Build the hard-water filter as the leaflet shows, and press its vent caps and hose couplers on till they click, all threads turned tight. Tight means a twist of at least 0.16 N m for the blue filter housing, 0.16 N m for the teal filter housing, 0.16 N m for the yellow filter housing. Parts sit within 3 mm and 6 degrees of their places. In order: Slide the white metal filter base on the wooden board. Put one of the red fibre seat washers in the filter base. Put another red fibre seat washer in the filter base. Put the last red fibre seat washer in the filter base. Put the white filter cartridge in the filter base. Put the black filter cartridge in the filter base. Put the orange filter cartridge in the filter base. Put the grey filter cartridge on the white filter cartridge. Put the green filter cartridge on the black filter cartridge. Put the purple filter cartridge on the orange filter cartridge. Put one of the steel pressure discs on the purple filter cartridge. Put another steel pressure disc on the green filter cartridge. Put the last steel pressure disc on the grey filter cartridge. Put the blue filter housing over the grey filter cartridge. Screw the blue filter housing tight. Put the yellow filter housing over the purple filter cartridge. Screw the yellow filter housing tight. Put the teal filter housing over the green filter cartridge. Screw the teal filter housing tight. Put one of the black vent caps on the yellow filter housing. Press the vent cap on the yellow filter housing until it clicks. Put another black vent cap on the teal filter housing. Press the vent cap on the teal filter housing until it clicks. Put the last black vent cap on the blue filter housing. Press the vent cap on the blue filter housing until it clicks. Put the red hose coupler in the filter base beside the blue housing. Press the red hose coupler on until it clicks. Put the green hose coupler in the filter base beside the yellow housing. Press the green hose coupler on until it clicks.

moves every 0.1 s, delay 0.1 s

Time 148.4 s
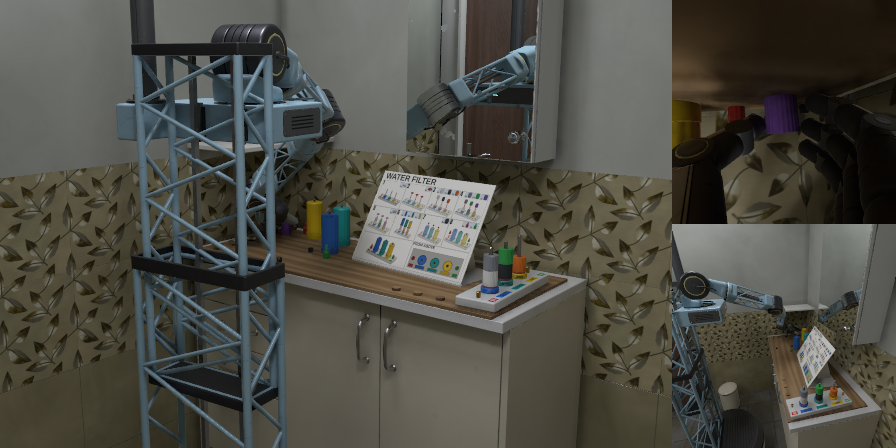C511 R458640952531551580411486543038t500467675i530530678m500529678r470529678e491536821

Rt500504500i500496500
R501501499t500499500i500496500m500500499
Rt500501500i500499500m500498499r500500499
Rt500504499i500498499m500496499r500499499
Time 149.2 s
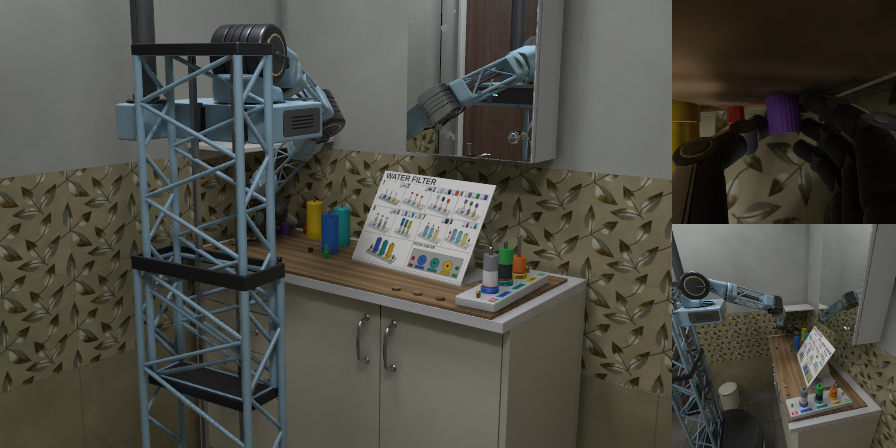C511 R458640952531551580411486543033t500472675i530529678m500529679r470522677e491536821

Rt500507498i500492498m500488497
hold
Rr500499499
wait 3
R501497493
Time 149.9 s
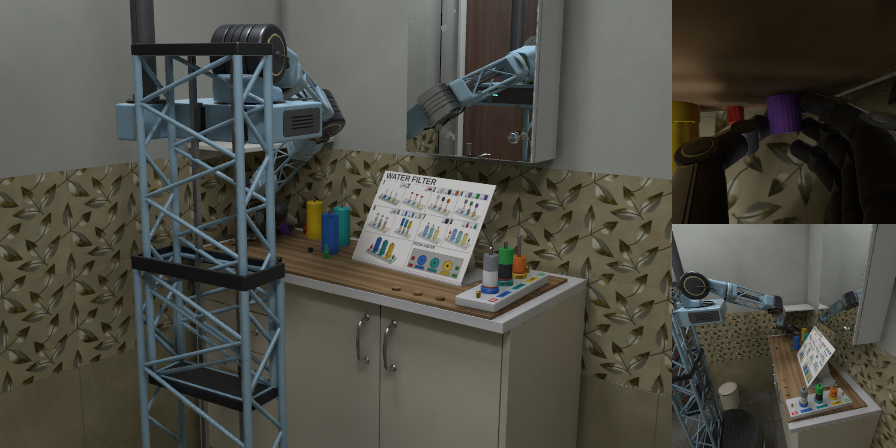C511 R457640952531551580411486543032t500473675i530526677m500529679r470519676e491536821

R500493486
R501486477500501500500t500505499i500499500r500500501e523488495
R504481469500502500500t500506499e529487493
R507480460500503500500t500507498e534485490
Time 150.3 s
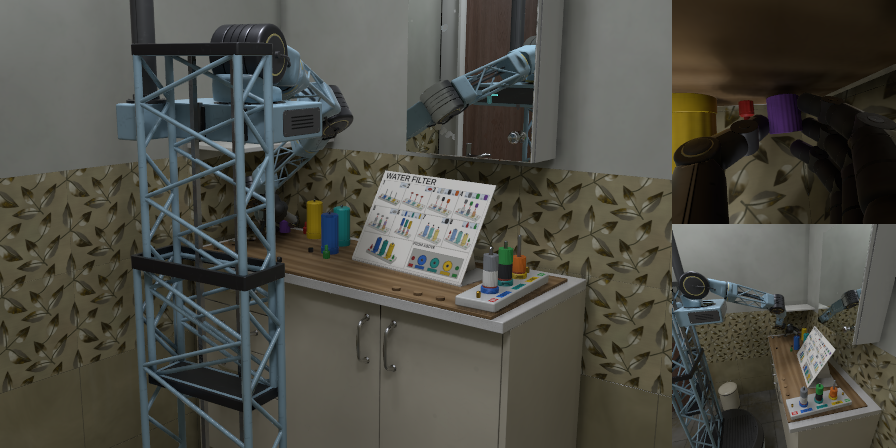C511 R458637945532552580411486544033t500473675i530522676m500529679r470519677e497533820

R511481453500504500500i500499500m500488497r500499500e535485489
R514484450500505499500t500508498e534487487
R514487449500505499500e531490486
R514489449500505500500e529493485
